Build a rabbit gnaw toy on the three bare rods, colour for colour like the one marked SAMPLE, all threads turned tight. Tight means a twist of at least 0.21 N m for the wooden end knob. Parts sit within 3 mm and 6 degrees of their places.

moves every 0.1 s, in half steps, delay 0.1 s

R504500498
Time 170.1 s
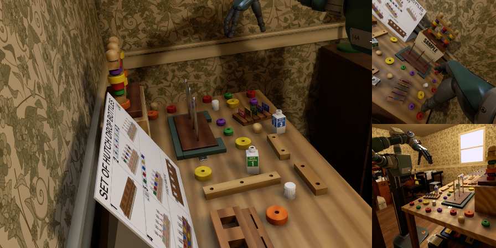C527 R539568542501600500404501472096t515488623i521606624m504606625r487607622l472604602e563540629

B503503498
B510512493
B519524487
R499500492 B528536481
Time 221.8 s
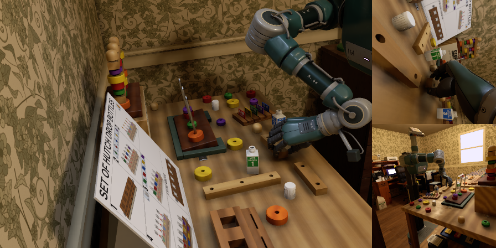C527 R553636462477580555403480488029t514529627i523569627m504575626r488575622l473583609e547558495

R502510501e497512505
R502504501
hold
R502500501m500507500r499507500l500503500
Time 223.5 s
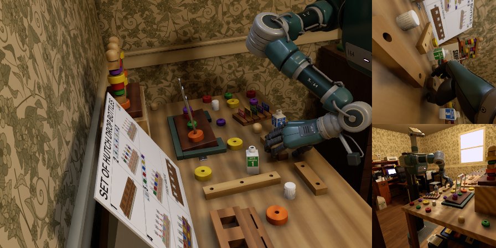C527 R553637462477580555403480488056t513513623i521579626m504591626r488590622l472597606e547559495

Rt503499500i500499500m500496500r500496500l500498501
R502494501t503502501m500496500r500496500l500497501
R502484501t503503501m500496500r500496500l500496501
R500472500500502497500t501504501m500495500r500496500l500496501e493476507
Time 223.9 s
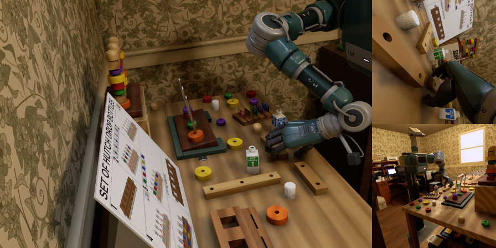C527 R553637462477580555403481488057t516510622i521578626m504587625r488587622l472594607e547559495

R500462500499506492500t499504502m500495500r500495500l500497501
R495454507492508487500t498503502m500495500r500495500l500497501
R489450519486506482500m500496500r500495500l500496501e462476564
R470446542486502482500m500497500l500496501e450484597
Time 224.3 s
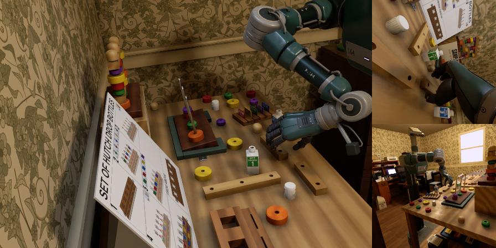C527 R553630462483583554401485492049t516515624i521578626m504581625r488581622l472590609e544555498

R451450565491496481500l500497500e447482619
R434456585494486484500t500501500l500497500e458442635
R429460589494482488500l500497500e480396624
R457478560497486493500l500495500e496416581
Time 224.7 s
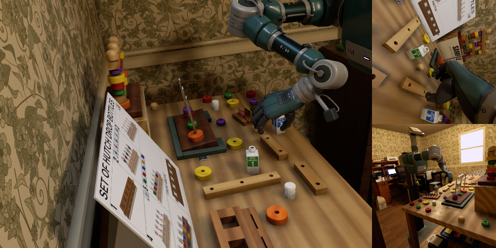C527 R542619476493589546401498488047t515516625i521578626m504578625r488578622l472584609e534542527

R485488524e502460531
hold
hold
hold
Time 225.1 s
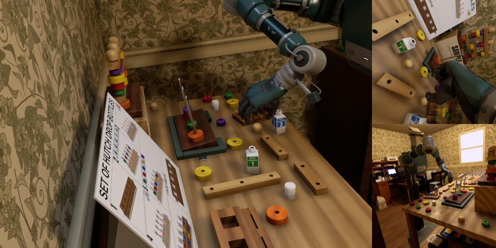C527 R539617482493589545401500484047t515516625i521578626m504578625r488578622l472580609e535537531

hold
R469496539496490499500t500505500i500494500m500494500r500494500l500494500
R437494581493478500500t500511500i500488500m500489500r500488500l500489500
R417500608493476500500t500512500i500487500m500488500r500487500l500488500e506478670
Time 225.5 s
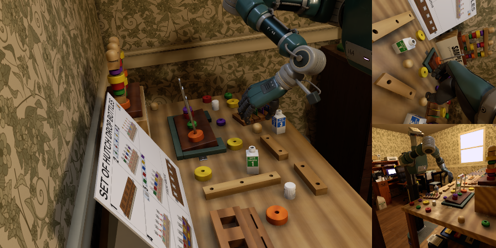C527 R537617483492589544402500481044t515517625i521576626m504576625r488576622l472578609e534536535

R423510607494480498500t500511500i500493500m500489500r500494500l500490500e520492657
R431522593497488500500t500504500i500494500m500494500r500495500l500495500e524502628
R440530577t500504500m500497500l500497500
R459534550500498500500t500505498i500495498m500498499
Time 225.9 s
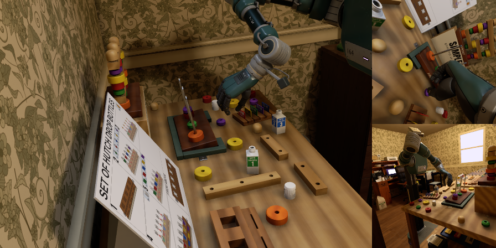C527 R521619505487591538405500468018t515530625i521564626m504563626r488565622l472565609e538534566

R477532528500500500500t500502500i500499500m500499500
R493522510i500501500
hold
hold
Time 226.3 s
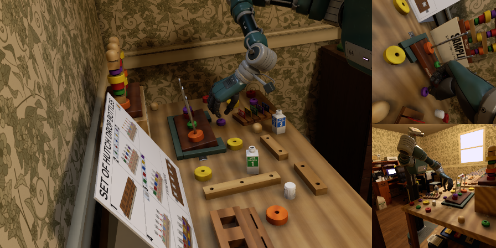C527 R515626513487591538405500468014t515532625i521561625m504561626r488562622l472564609e540538574

hold
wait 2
R502498497
hold
hold
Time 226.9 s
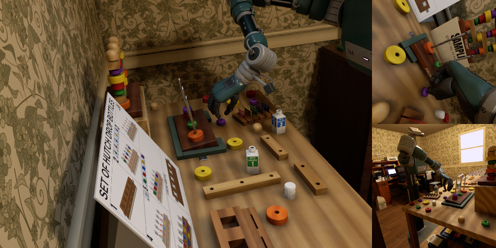C527 R515626512487591538405500468014t515532625i521561625m504561626r488562622l472564609e540538574

hold
R504510498
R504524498
R504532498
R501528498e494530501
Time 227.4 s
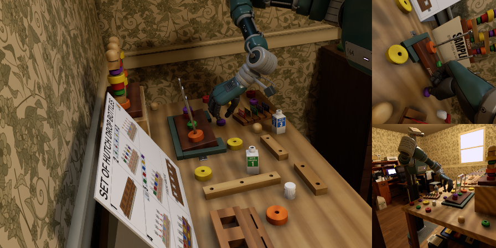C527 R515629512487591539405500468014t515532625i521561625m504561626r488562622l472564609e539540573

R501522498e497530505
R503516500e499528509
Re500518510
hold
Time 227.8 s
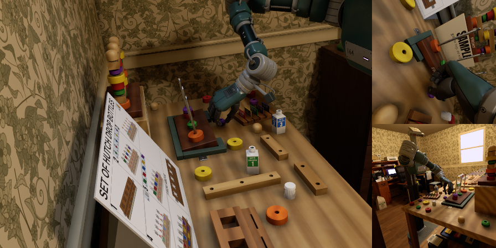C527 R515633512487591539405500468014t515532625i521561625m504561626r488562622l472564609e538545573

hold
hold
R498500496
R493500495
R492500497
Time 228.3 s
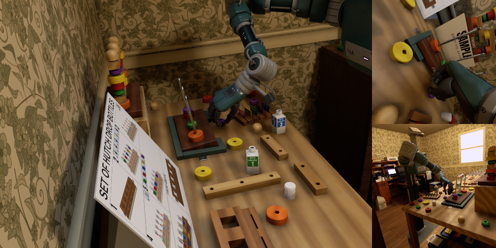C527 R515633512487591538405500468014t515532625i521561625m504561626r488562622l472564609e538546574

R494498498
R497498498
R495498497
R495500497
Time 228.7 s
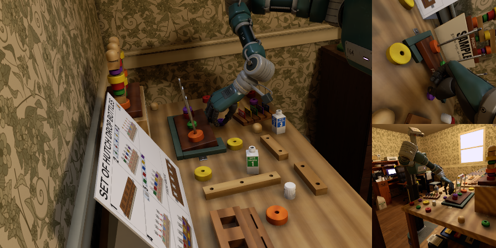C527 R513633512487591538405500468014t515532625i521561625m504561626r488562622l472564609e538546574

R494500498
R494498498
R494498498
R495498497
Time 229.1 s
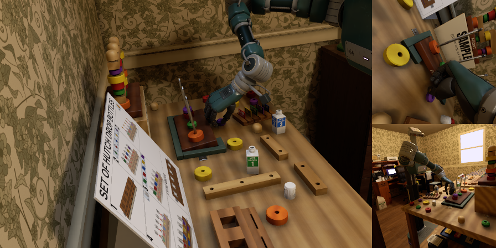C527 R512633512487591538405500468013t515532625i521562625m504560625r488562622l472564609e538546573

R495500497m499502500
R495500497m499504501
R494500498
R492500497m500506502
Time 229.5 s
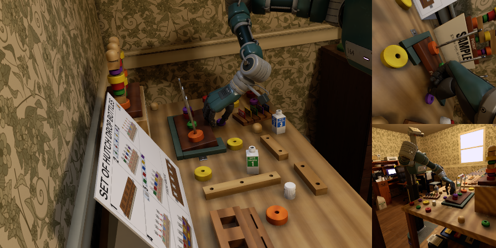C527 R510633511486591538405500468013t515532625i521561625m504558624r488562622l472564609e538546573

R494502498
R497502498m500502501
Rm500499500
Rm500498499
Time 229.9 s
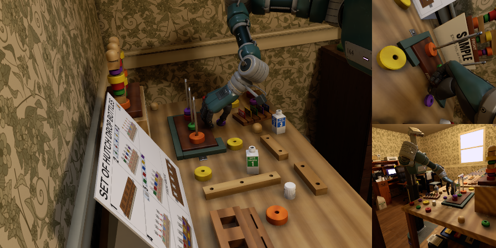C527 R509633511487591538405500468015t515532625i521561625m504563626r488562622l472564609e538546573

hold
R504496498t500498500i500502500m500501500r500502500l500502500
R512484497t500492500i500508500m500508500r500508500l500508500
R526470491t500487500i500513500m500513500r500509499l500511500e502480497
R547456472t500486500i500514500m500514500r500513500l500513500e497474476
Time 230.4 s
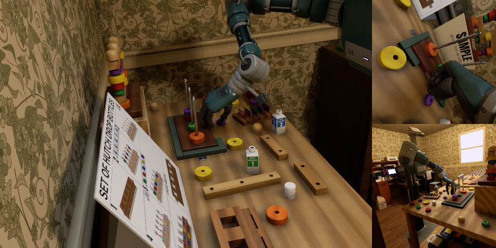C527 R510632511487591538405500468020t515530625i521564625m504564625r488565622l472567609e538546573

R567450447502500501500r500510500l501510500e488474447
R580448422504502501500e481478413
R585454406509504501500e480482377
R587464395512506504500e483492355
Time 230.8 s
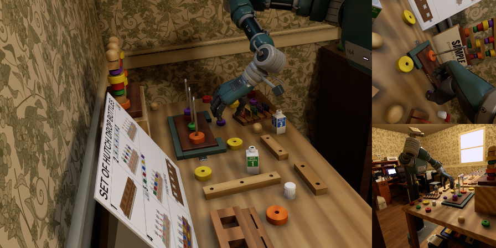C527 R521623502486591539405499468047t515516625i521578625m504578625r488578622l473581609e536541564

R589476394512506504500e497504340
R589500394513506502500
R586520397512506501500e516554351
R579538404509504501500e517596380
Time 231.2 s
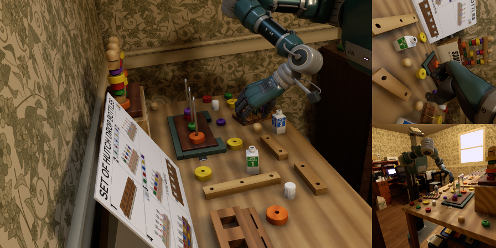C527 R540618478486586548404500472047t515516625i521578625m504578625r488579622l473581609e534544525

R568542416e523604403
R549540442502502501500e523574433
R530532465e518540458
R513518485e509520484
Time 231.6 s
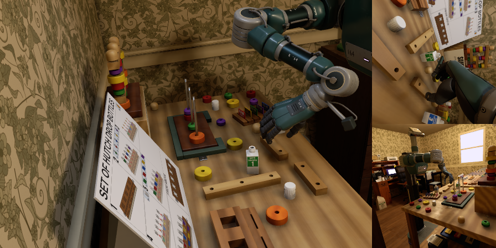C527 R551625464486585551403500474047t515516625i521578625m504578625r488579622l473581609e538558511

R505508496
hold
hold
hold
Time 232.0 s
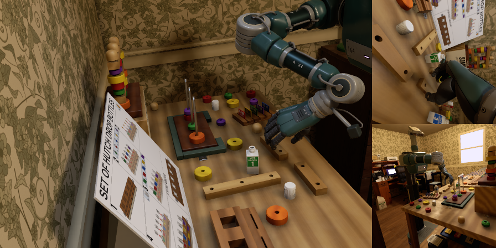C527 R553628462486585551403500474047t515516625i521578625m504578625r488579622l473581609e539561509

hold
hold
R502500501
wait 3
R500520503t500507500i500495500m500495500r500495500l500496500e500518503
R499540502e502538504
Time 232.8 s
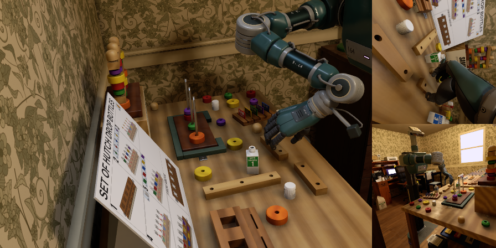C527 R553628462486585551403500474047t515516625i521578625m504578625r488578622l473581609e539561509

R499548502t500507500i500495500m500495500r500495500l500496500e504548505
R500538500t500505500i500495500m500495500r500494500l500496500e504546508
R502526501t500505500i500495500m500495500r500494500l500496500
R502514501t500505500i500495500m500495500r500494500l500496500
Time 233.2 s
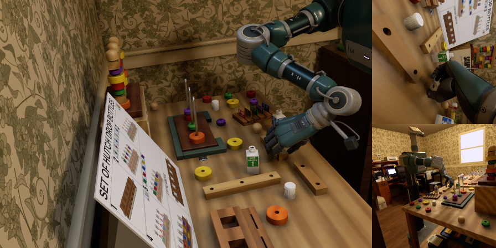C527 R552637462487585551403500474031t515525625i521571625m504571625r488571622l473575609e540569510

R503506500t500505500i500495500m500495500r500494500l500496500
Rt500500499i500498500m500499500r500494500l500496500
Rt501510497i500496499m500498499r500497500l500493500
Rt502518495i500492498m501496498
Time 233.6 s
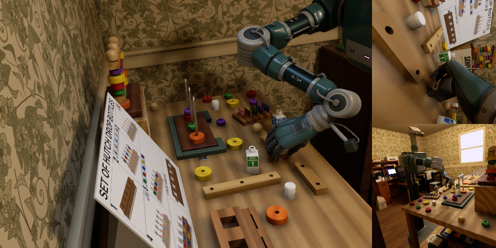C527 R552637462486585551403499474028t515526625i521568626m504568626r488563622l473570609e540571510

Rt502524492i500488496m501493497
Rt502522493
Ri500487496m500492497
R504498501
R507492500
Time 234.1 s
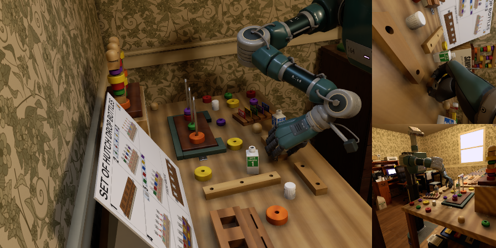C527 R552638462486585551403499474025t516529624i520569625m504569625r488563622l473565609e540571510

R506478499e497478498
R503466500t500514496i500490498m500494498e495462497
R503458500e494454498
R503456500e496454495
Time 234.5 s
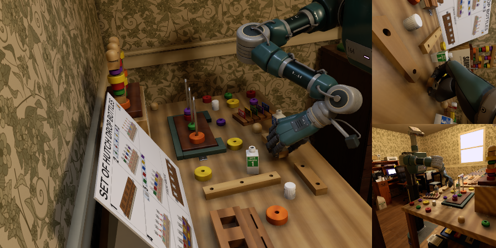C527 R553634462486585551403500474025t516529624i521569625m504569625r488563622l473565609e539567510

R503462500e497462498
R503472500e498472499
R502482501
hold
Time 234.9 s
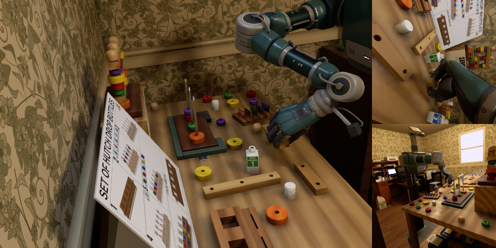C527 R553627462486585551403500474025t515529624i521569625m504569625r488563622l473565609e539560509

hold
hold
R499488502
R493474503
R481458506
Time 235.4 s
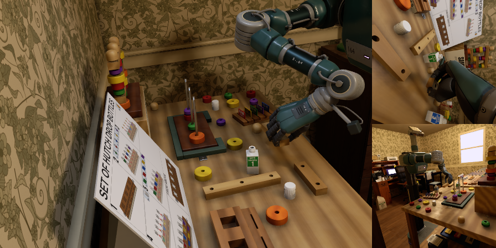C527 R553625462486585551403500474025t515529624i521569625m504569625r488563622l473565609e539559509

R465448512e487454532
R440438518500504500500e483452547
R421432524e481456565
R402430530500506500500e487434567
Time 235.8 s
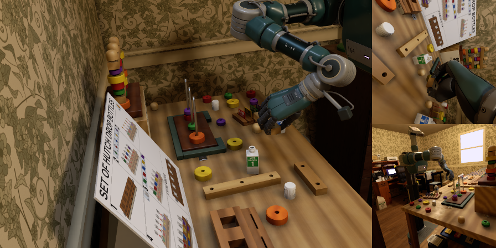C527 R545615464487585551403500475025t515529624i521569625m504569625r488563622l473565609e536551515

R391428532502506501500t501516495i500489497m500493498e501390560
R385428533502506501500t500514496i500491498m500494498e508390560
R382430534499506502500t501516496i499489498m500493498e508426560
R378436536499506502500t501519494i499488497
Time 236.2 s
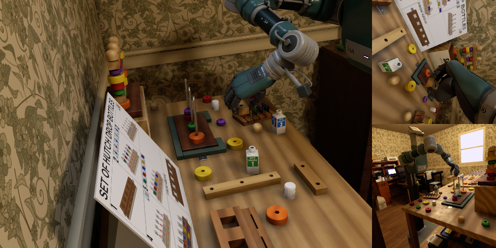C527 R523601471489584552402500479025t515529624i521568625m504569625r488563622l473565609e536533528

R377444537499506502500t501521493i499487496m501492497
R383466539500506500500
R393484539
R421504532
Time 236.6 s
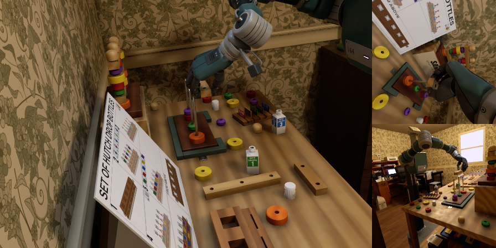C527 R499591479492585552401500484025t515529624i521568625m504568625r488563622l473565609e536528539

R449512523
R479512509500500503500
Rt501514496i500491498m500494498
hold
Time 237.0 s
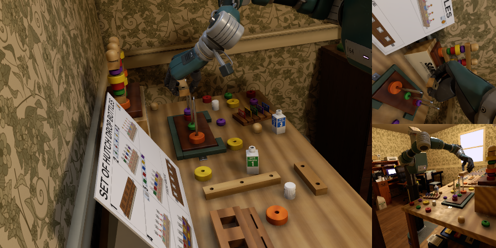C527 R486592485492585552401500484025t515529624i521568625m504569625r488563622l473565609e535531543

hold
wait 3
R502500497
hold
hold
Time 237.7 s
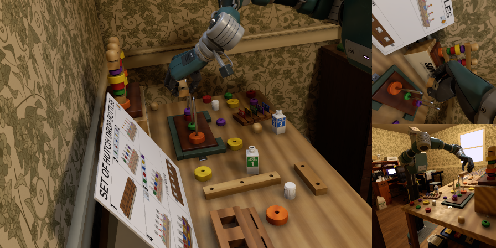C527 R486592485491585552401500484025t515528624i521568625m504569625r488563622l473565609e535531543

R504498498
hold
R513500499
R526502501503498500500
R535504503504498501500
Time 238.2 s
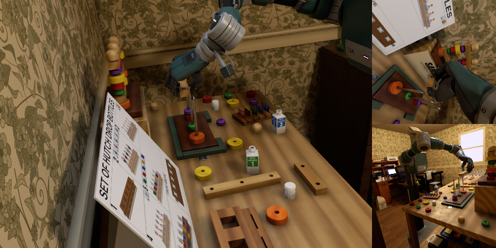C527 R488593485491584553401500484025t515528624i521568625m504569625r488563622l473565609e535531543

R535504503504498501500
R526506501504500501500
R514508500
R507514497
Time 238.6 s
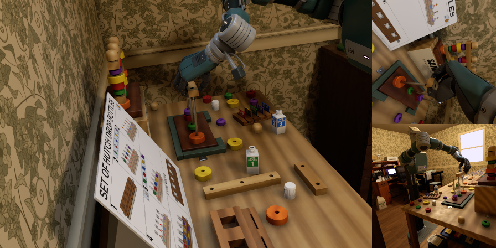C527 R493594486490583555401500483025t515528624i521568625m504569625r488563622l473565609e535531543

R501520498
R501538498
R501566498
R502588497
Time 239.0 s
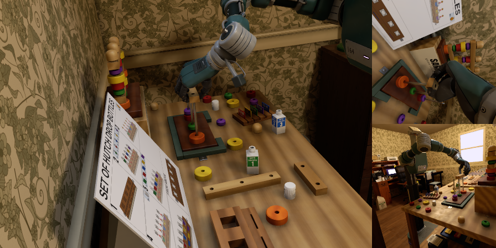C527 R493600486491583555401500483025t515528624i521568625m504569625r488563622l473565609e534534543

R501594498e490552486
R501594498e493550483
R503594500t502515496e494550484
R501578498t502514496
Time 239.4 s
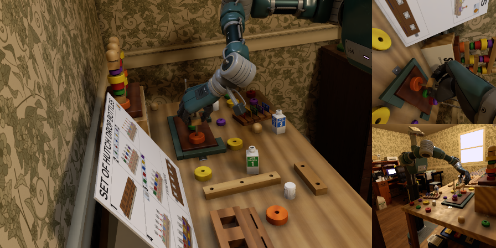C527 R493619486491583555401500483025t515528624i521568625m504568625r488563622l473565609e532544540

R501548498
R502518497t501516496
R504504498t500515496
Rt501516496
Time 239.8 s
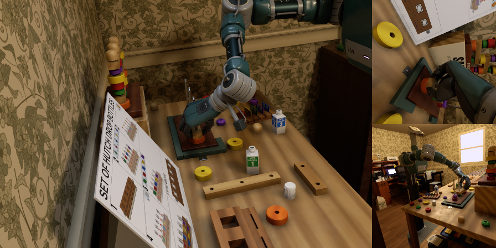C527 R493628485491583555401500483025t516528624i521568625m504568625r488563622l473565609e532550538

Ri500490498
Rt502518495i500489497m500493498
R503502500t501509498i500494499m500496499
Rt500499500i499500500m501500500
Ri500501500m500501500r500501500l500501500
Rt500499500i500502500m500502500r500502500l500502500
R503494495498500499500t500498500i500502500m500502500r500503500l500503500
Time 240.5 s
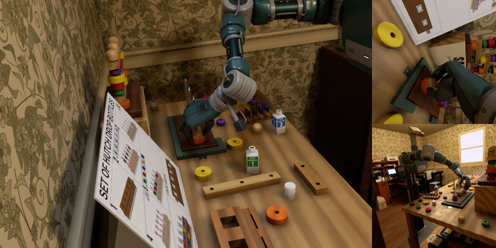C527 R493628485491583555401500483028t515526624i521570625m504570626r488563622l473566609e532550538

R504482488494504498500t500497500i500503500m500503500r500504500l500504500
R504466478484514498500t500491500i500507500m500507500r500511500l500512500
R506454467470526498500i500505500m500505500r500510500
R506450460457532499500r500508500
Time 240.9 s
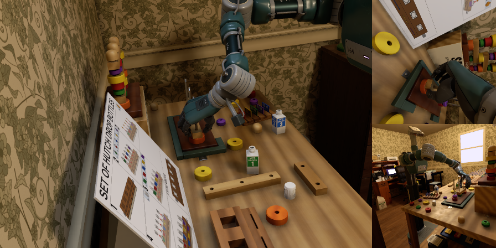C527 R493624482495587549401500490040t515521624i521575626m504575626r487571622l473575610e532549538

R506454457454534499500t500498500
R506460460460530501500e500494503
R504468466472522502500e501492496
R505478476484512501500e500496493
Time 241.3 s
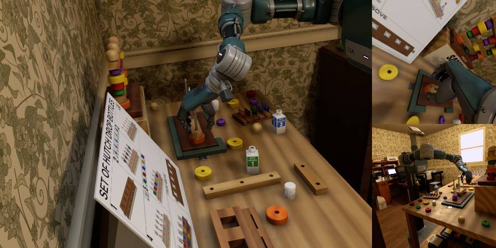C527 R494616473502598522401500512044t515517624i521576626m504576626r487577622l473579609e532549540

hold
R502498497
hold
hold
R503500500t500499500i500501500m500499499
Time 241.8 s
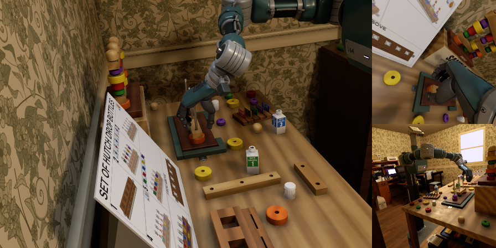C527 R494614471503598517401500515044t515517624i521576626m504576626r487577622l473579609e532548540

Rt500493501i499509501m500490495r500494498l500499500
Rt500483501i497519501m500477480r501480487l502484497
Rt500476499i495521499m501471462r502465465l506465482
Rt500478498i496519497m502480458r502473456l506463460
Rr501487461l503479458
